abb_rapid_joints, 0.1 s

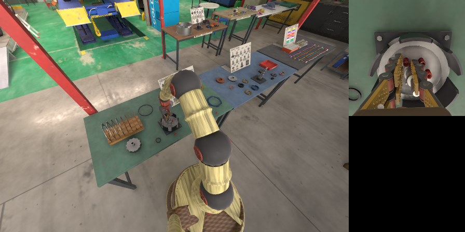R joints -7 31 26 86 0 37 -11, 637 78 69, 0 -1 -100, 32 -95 0, 15. Torso joints 306. Base. Camera 52 173 928, 56 -16 -81, -27 -96 0
MoveAbsJ [-7.4,30.9,26.1,86.3,-0.5,36.7,-10.7], vmax, fine, tool0;
g_MoveTo 15.0;
Set_torso [305.8];
Set_base [0.0,0.0,0.0];

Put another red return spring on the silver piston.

MoveAbsJ [-7.4,28.6,25.1,87.0,-0.4,39.2,-10.7], vmax, fine, tool0;
